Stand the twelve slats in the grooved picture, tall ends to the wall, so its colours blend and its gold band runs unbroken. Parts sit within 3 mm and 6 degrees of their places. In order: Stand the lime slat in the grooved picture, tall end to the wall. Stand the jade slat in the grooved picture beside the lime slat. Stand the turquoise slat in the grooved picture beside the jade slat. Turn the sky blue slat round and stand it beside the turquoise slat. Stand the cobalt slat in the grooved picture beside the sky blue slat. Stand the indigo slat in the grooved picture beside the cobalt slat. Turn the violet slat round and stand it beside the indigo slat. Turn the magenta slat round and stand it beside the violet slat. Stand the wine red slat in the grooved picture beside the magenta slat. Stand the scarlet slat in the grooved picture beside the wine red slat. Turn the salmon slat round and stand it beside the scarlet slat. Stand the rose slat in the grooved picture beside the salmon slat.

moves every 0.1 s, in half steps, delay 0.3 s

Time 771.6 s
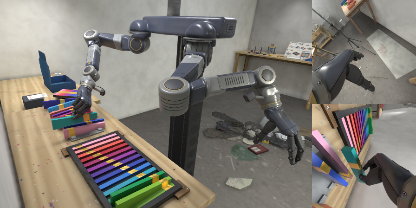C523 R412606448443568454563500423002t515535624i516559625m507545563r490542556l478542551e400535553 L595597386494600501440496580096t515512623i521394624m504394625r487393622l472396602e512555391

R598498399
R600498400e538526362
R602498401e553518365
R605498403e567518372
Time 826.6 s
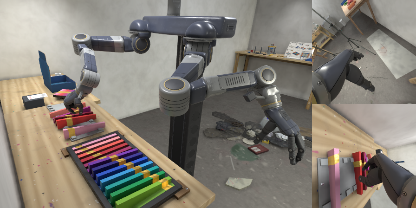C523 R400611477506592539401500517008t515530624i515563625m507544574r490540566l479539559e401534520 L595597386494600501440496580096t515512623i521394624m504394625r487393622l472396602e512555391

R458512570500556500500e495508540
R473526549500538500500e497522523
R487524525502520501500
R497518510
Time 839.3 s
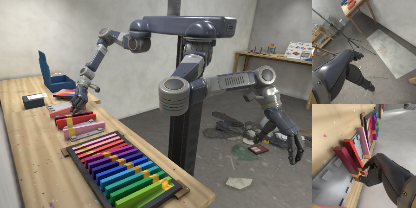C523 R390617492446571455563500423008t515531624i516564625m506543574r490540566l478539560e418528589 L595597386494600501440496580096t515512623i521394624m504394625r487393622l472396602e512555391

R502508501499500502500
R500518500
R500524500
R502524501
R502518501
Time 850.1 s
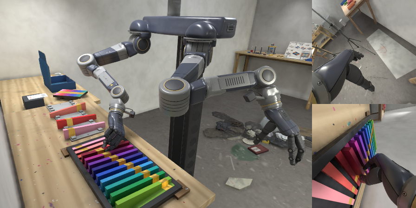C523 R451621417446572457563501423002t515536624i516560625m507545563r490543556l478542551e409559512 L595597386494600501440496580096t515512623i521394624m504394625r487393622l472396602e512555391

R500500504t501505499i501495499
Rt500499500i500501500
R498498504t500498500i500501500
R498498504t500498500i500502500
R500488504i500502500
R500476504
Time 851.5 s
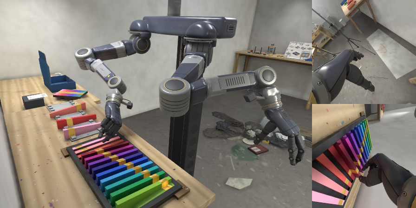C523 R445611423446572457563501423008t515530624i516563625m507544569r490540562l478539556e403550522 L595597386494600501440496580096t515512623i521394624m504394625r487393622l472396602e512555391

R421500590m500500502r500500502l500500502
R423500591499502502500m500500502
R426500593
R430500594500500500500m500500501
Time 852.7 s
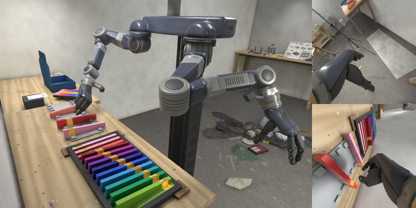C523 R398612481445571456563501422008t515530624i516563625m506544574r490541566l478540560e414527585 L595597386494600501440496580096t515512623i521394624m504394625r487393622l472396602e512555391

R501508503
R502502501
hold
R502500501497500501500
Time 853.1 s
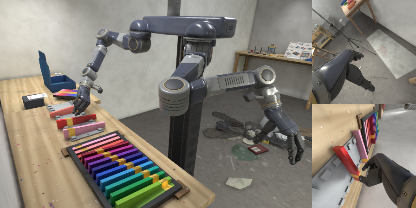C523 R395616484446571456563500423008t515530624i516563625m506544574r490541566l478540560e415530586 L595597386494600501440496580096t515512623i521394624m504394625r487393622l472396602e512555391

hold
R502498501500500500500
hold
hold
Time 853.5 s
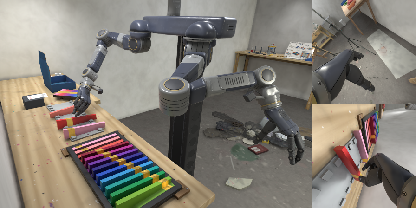C523 R395617484445571456563500422008t515530624i516563625m506544574r490541566l478540560e416531586 L595597386494600501440496580096t515512623i521394624m504394625r487393622l472396602e512555391

hold
hold
R502508496
R503516495
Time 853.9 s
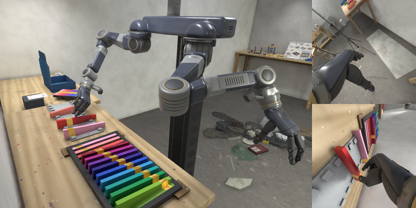C523 R396617484445571456563500422008t515530624i516563625m506544574r490541566l478540560e416531586 L595597386494600501440496580096t515512623i521394624m504394625r487393622l472396602e512555391

R502522496
R502524501
R502518501
R502510501
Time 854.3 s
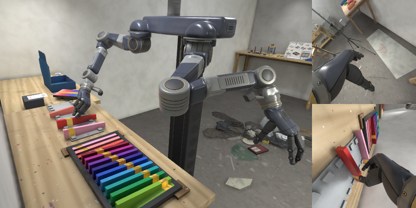C523 R396619483445571456563500423008t515530624i516563625m506544574r490541566l478540560e415533586 L595597386494600501440496580096t515512623i521394624m504394625r487393622l472396602e512555391

hold
hold
hold
Rt500505500i500496500
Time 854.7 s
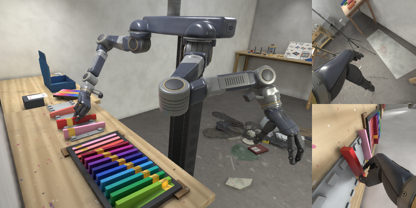C523 R396623483445571456563500422008t515530624i516563625m506544574r490541566l478540560e415538585 L595597386494600501440496580096t515512623i521394624m504394625r487393622l472396602e512555391

hold
Rt500505500i500496500
Rt501500500
Rt501504499i501496499
Rt501509497i501492497m500500498r500500497l500500498
Rt501513496i502490496m500500497l501500497
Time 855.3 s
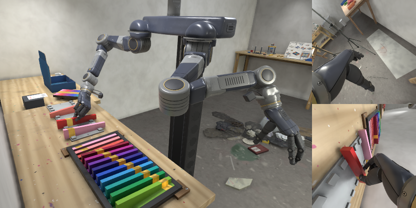C523 R396623483445571456563500422004t515534625i516561626m506544574r490541566l478540560e415537585 L595597386494600501440496580096t515512623i521394624m504394625r487393622l472396602e512555391

Rt501512496m500500497r500500497
R501492503i502490497m500500497r500500497l501501498
R502482501i501490497m500500497r500500497l501500498
R502460501m500500497l500500498
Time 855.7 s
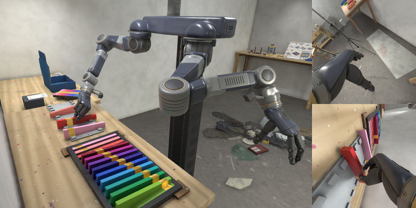C523 R396623483445571456563500422002t515535624i516559625m506544572r490540563l479540557e415537585 L595597386494600501440496580096t515512623i521394624m504394625r487393622l472396602e512555391

R502434501i501489496m500500497r500500497l500500498
R504428497
R509442491m500500497r500501497l500501498
R521464472
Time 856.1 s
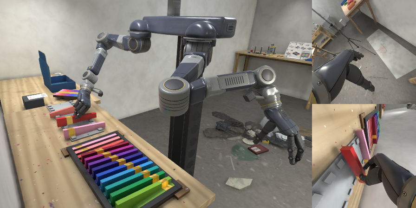C523 R396618483445571456563500423002t515536624i516560625m506544569r490540561l479540555e415533586 L595597386494600501440496580096t515512623i521394624m504394625r487393622l472396602e512555391

R533484447
R550496424m500500497r499501499l500501498
R562500408
R571500404
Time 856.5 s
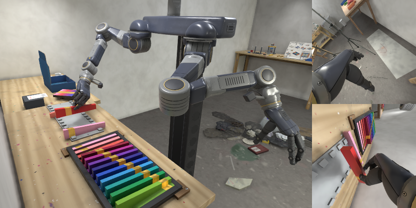C523 R399606479445571456563500422002t515535624i516559625m506544565r491541557l479541553e413523581 L595597386494600501440496580096t515512623i521394624m504394625r487393622l472396602e512555391

R576498404r500501499
R578496407e466542391
R580498408e474540384
R583498412e486544381
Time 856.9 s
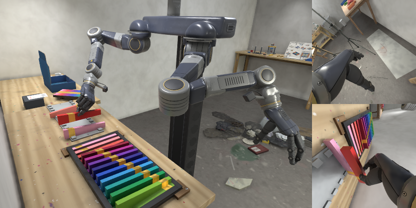C523 R410606461446571456563500422002t515535624i516559625m506544563r490542557l478542551e405530568 L595597386494600501440496580096t515512623i521394624m504394625r487393622l472396602e512555391

R586498414e499544378
R580504422e511544385
R572514433e518542402
R555528454e521546432
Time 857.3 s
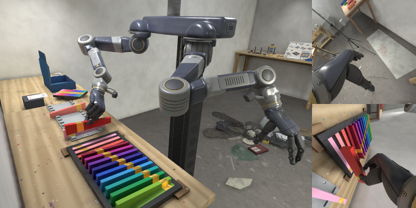C523 R428606440445571456563500422002t515535624i516559625m506544562r490543556l478542551e399539543 L595597386494600501440496580096t515512623i521394624m504394625r487393622l472396602e512555391

R532546476e521550463
R513548491
R504532500
R501514503
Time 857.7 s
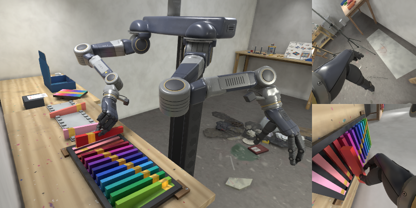C523 R444611424445571456563501422002t515535624i516559625m506544562r490543556l478542551e404551520 L595597386494600501440496580096t515512623i521394624m504394625r487393622l472396602e512555391

R498506504
hold
R501500503
hold
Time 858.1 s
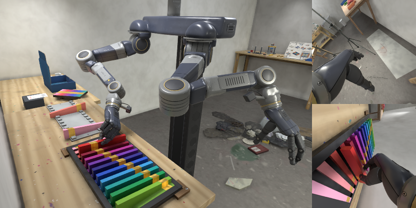C523 R445617423445571456563500422002t515535624i516559625m506544562r490543556l478542551e405556520 L595597386494600501440496580096t515512623i521394624m504394625r487393622l472396602e512555391

hold
R501498503498500499500
R499502502496498496500
R499504502492496494500
R498504504493498496500
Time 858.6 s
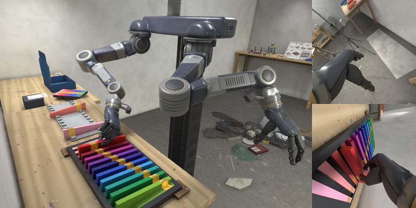C523 R445618423446571455563500422002t515535624i516559625m506544562r490543556l478542551e405556520 L595597386494600501440496580096t515512623i521394624m504394625r487393622l472396602e512555391

R500504504
R499508502
R499510502
R501510503
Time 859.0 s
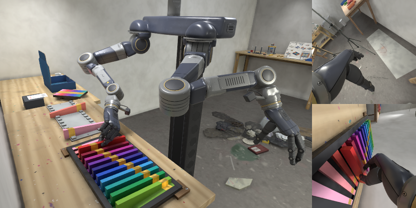C523 R445619423448571452564495424002t515535624i516559625m506544562r490543556l478542551e406560524 L595597386494600501440496580096t515512623i521394624m504394625r487393622l472396602e512555391

R501510503
R501506503
R501502503
hold
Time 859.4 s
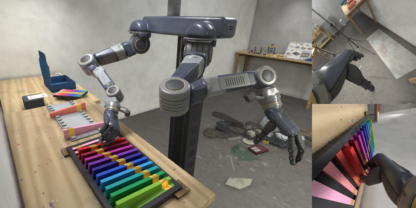C523 R445621423448571452564495423002t515535624i516559625m506544562r490543556l478542551e406562524 L595597386494600501440496580096t515512623i521394624m504394625r487393622l472396602e512555391

hold
Rt500508498i501492498
R500500504t500503499i500497499
Rt500499500i500501500
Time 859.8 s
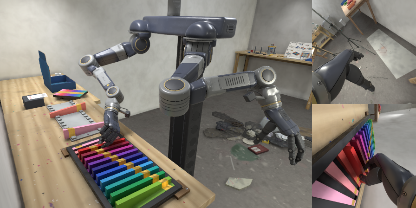C523 R445622423448571452564495423002t515535624i516559625m506544562r490543556l478542551e406562524 L595597386494600501440496580096t515512623i521394624m504394625r487393622l472396602e512555391

R500496504t500498500i500502500
R500488504i500502500
R498474504t500499500
R498456504
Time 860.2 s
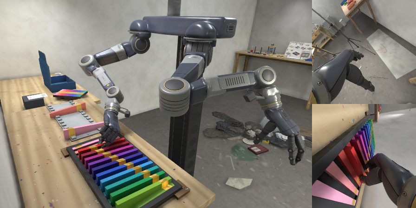C523 R445622423448571452564495423004t515533624i516561625m506544562r490543556l478542551e406562525 L595597386494600501440496580096t515512623i521394624m504394625r487393622l472396602e512555391

R497446505501504498500t500498500m500500502r500499501l500499501
R488458514501516498500r500497503e492474498
R475478528502530496500i500501500m500500505r500498506l500498505
R459492542503548495500m500498506l500499504
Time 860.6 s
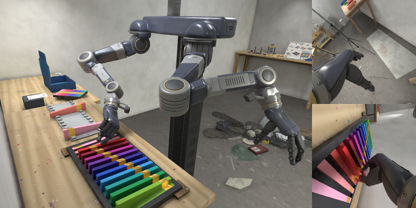C523 R444613424448571453563495423006t515532624i516562625m506544563r490542556l478542551e404556524 L595597386494600501440496580096t515512623i521394624m504394625r487393622l472396602e512555391

R445498555505564494500m500499508r500500503e512542515
R437498562504574493500m500500505r500500502l501499503e516542508
R434498563502576492500m500501504r500500502l501499503e517542506
R433498567502578492500r500500502e517540506
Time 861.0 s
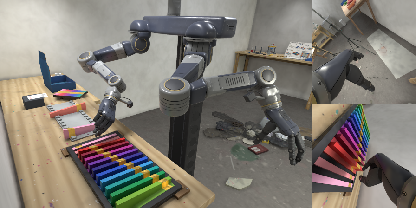C523 R437611431440574470539495408007t514531624i516563625m506543568r490540562l478540555e404558527 L595597386494600501440496580096t515512623i521394624m504394625r487393622l472396602e512555391

R432498568502578492500m500500502r500500502l500500502e518536505
R432498568500578491500r500500502e519534507
R433500571497578492500e518530509
R433500574497578492500e514526512
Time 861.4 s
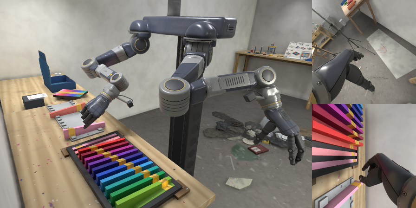C523 R421611448440579512475496403007t515531624i516563625m507543574r490540564l479539558e409569530 L595597386494600501440496580096t515512623i521394624m504394625r487393622l472396602e512555391

R433500576497578492500e513524513
R433500578495578493500e513522518
R436498577493576496500e512518520
R446498567493566496500e488484514
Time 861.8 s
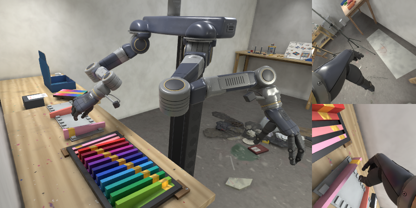C523 R406611465462583540425498434007t515531624i516563625m507543574r490540566l478539559e412575533 L595597386494600501440496580096t515512623i521394624m504394625r487393622l472396602e512555391

R458500557495554497500e456432511
R459498555496550500500e451414513
R454498564494558499500e461422523
R447498578492570498500e473434531
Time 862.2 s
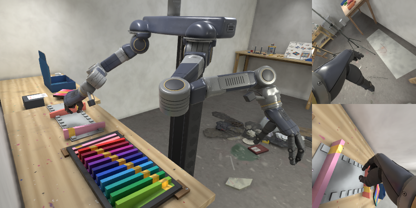C523 R397611479486587548403498474007t515531624i516563625m507543574r490540566l478539559e412575537 L595597386494600501440496580096t515512623i521394624m504394625r487393622l472396602e512555391

R445498586491576500500e481444537
R446498589490576502500e486448540
R448498586492572503500e490450538
R453500579492566503500e493450532
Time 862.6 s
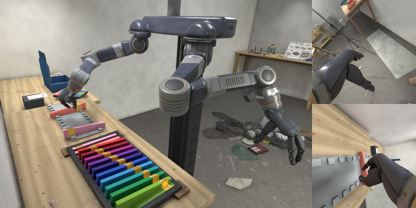C523 R386611494509589545402499522007t515531624i516563625m507543574r490540566l478539559e403558542 L595597386494600501440496580096t515512623i521394624m504394625r487393622l472396602e512555391

R466512563494552504500e495462522
R478524543496536503500e498482508
R489524521499518502500e498490499
R496516507499506502500e498494495
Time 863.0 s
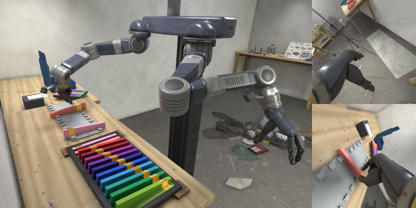C523 R375612513528592527430500571007t515531624i516563625m507543574r490540566l478539559e401545552 L595597386494600501440496580096t515512623i521394624m504394625r487393622l472396602e512555391

R501508503e497494492
R502504501e497490492
Re497492492
hold
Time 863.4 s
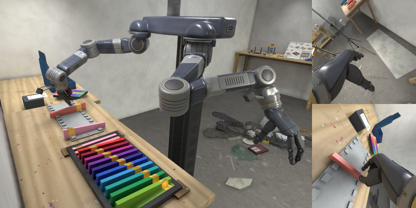C523 R374616515530593524437500577007t515531624i516563625m507543574r490540566l478539559e401544552 L595597386494600501440496580096t515512623i521394624m504394625r487393622l472396602e512555391

hold
R502506501
R504516502
R504522502
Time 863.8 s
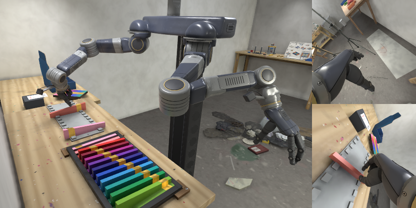C523 R374617515529593524436500577007t515531624i516563625m507543574r490540566l478539559e400542551 L595597386494600501440496580096t515512623i521394624m504394625r487393622l472396602e512555391

R502524501
R502518501
R502510501
hold
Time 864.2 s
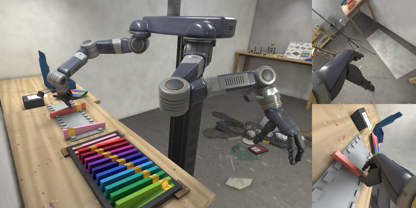C523 R374621515529593524436500577007t515531624i516563625m507543574r490540566l478539559e401545550 L595597386494600501440496580096t515512623i521394624m504394625r487393622l472396602e512555391

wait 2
Rt501504500i500496500
hold
Rt500504500i500496500
Rt500499500i499500500
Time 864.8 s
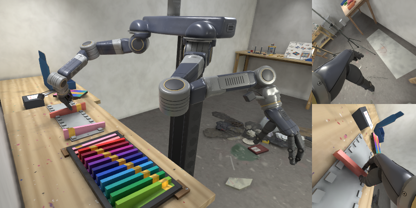C523 R374623515529593524436500577007t515531624i516563625m507543574r490540566l478539559e401546550 L595597386494600501440496580096t515512623i521394624m504394625r487393622l472396602e512555391

Rt500504499i500496499m500500499
Rt501508497i502492497m500500497r500500498l501501498
Rt501511496i502489496r500500497
Rt501510497m500500497l501501497
R502494501t501510497m500500497r500500497
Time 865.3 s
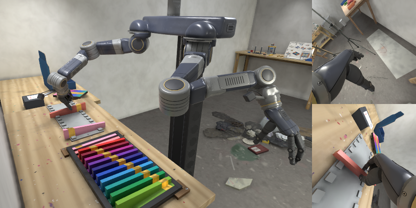C523 R374623515529593524436500577004t515533624i515561626m507543574r490540566l478539559e401546550 L595597386494600501440496580096t515512623i521394624m504394625r487393622l472396602e512555391

R502482501m500500497r500500497l500500498
R501462503m500500497l500500498e496472500
R501438503m500500497r500500497l500500498e495452506
R503428499500498500500e496450504
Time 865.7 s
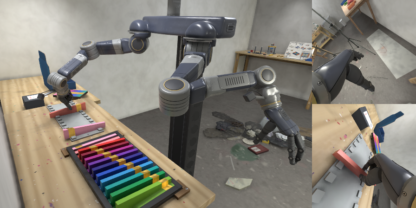C523 R374622515529593524436500577002t515535624i516559625m507544570r490540563l479540556e401546550 L595597386494600501440496580096t515512623i521394624m504394625r487393622l472396602e512555391

R507438495501494498500m500500497r500501497l500501498
R514460482501482498500
R523484463500464500500
R535496444500448500500m500501498r500501499l500501498
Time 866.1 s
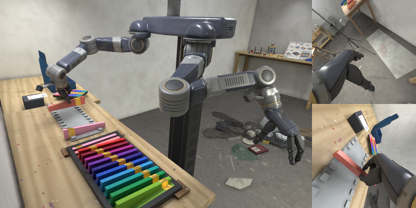C523 R374611515529593524436500577002t515535624i516559625m507544567r490540559l479540554e400537552 L595597386494600501440496580096t515512623i521394624m504394625r487393622l472396602e512555391

R547500430500434500500e496486464
R553500422500426500500e496482460
R553498422500424500500r499501499e498484461
R555498422498424499500e499486462
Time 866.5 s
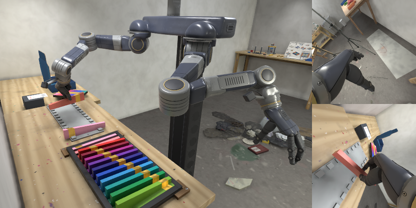C523 R380606505520592533415500552002t515535624i516559625m507544564r490541557l478542552e399532547 L595597386494600501440496580096t515512623i521394624m504394625r487393622l472396602e512555391

R556500425498424499500e500484464
R555500427498424499500
R557500428498424499500
R559500429500424500500e501486476
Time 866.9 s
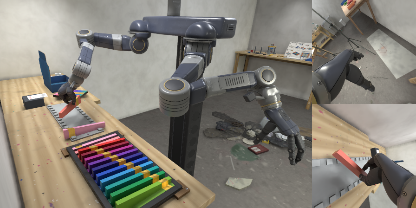C523 R389605490501592538400500503002t515535624i516559625m507545563r490542556l478542551e399530541 L595597386494600501440496580096t515512623i521394624m504394625r487393622l472396602e512555391

R559498431500424500500e503482477
R561498432498422499500e503484486
R560498434498422499500e503486490
R559500436498424499500e503488490
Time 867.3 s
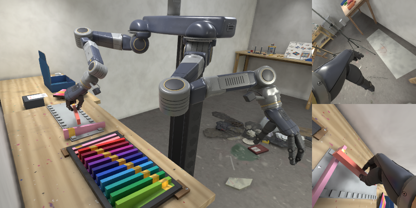C523 R403606471477592531420501440002t515535624i516559625m507545563r490542556l478542551e399526533 L595597386494600501440496580096t515512623i521394624m504394625r487393622l472396602e512555391

R561500437498424499500e503486490
R563498438498424499500e504484488
R560498439498424499500e505480485
R559498440499424497500e511470474
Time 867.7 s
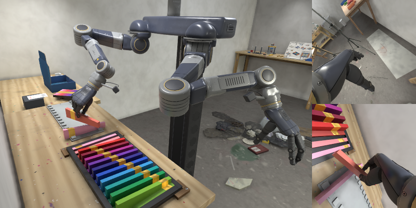C523 R414606457465592516460501408002t515535624i516559625m507545563r490542556l478542551e400523530 L595597386494600501440496580096t515512623i521394624m504394625r487393622l472396602e512555391

R559498440499424497500e515460461
R555504445498430499500e523454446
R546516454498442499500e532458433
R532532467499458497500e525486441
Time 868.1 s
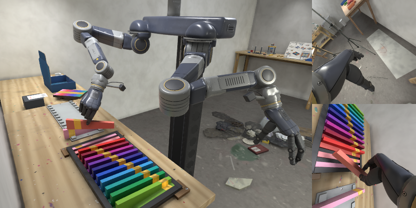C523 R428606442462592494519501402002t515535624i516559625m507545563r490542556l478542551e402518525 L595597386494600501440496580096t515512623i521394624m504394625r487393622l472396602e512555391

R516546481499476497500e507526463
R505546494498490499500e495544484
R500528500e494532495
R501512503e496518498
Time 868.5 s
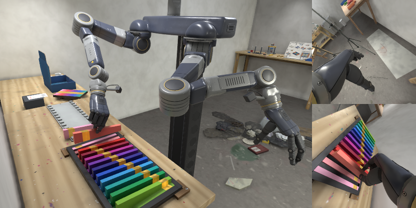C523 R439610431469593478560501420002t515535624i516559625m507545563r490542556l478542551e407511512 L595597386494600501440496580096t515512623i521394624m504394625r487393622l472396602e512555391

R501504503e498510499
R501502503
hold
hold
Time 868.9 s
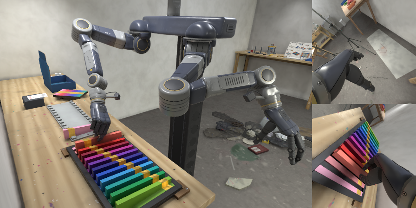C523 R440617429471592476563500423002t515535624i516559625m507545563r490542556l478542551e406518510 L595597386494600501440496580096t515512623i521394624m504394625r487393622l472396602e512555391

hold
R501500503
hold
hold
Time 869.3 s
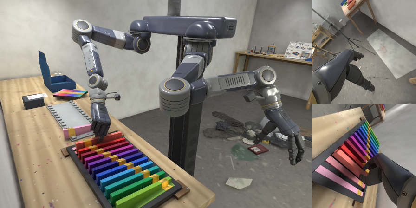C523 R440618429471592476563500423002t515535624i516559625m507545563r490542556l478542551e406519511 L595597386494600501440496580096t515512623i521394624m504394625r487393622l472396602e512555391

R501500503
R501502503498500499500
R498504504496502498500
R498506504
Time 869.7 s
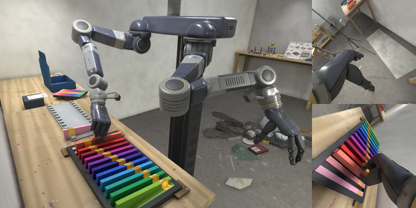C523 R440618429470592476563500423002t515535624i516559625m507545563r490542556l478542551e406519511 L595597386494600501440496580096t515512623i521394624m504394625r487393622l472396602e512555391

R501506503
R502508501
R501510503
R501510503
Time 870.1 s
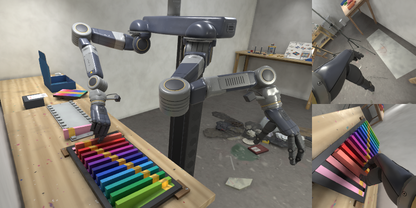C523 R439619429471592475563499422002t515535624i516559625m507545563r490542556l478542551e404522512 L595597386494600501440496580096t515512623i521394624m504394625r487393622l472396602e512555391

R501508503
R501504503
hold
hold
